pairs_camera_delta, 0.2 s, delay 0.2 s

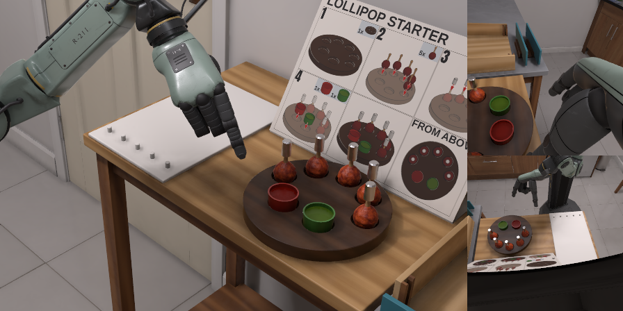R -5 -46 1123, 41 71 58, 20 55 -81, 82, tips 19 -13 148, 19 124 148, 8 53 89, -14 48 80. Camera 1602, 2 -83 -56

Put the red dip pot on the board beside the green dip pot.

done
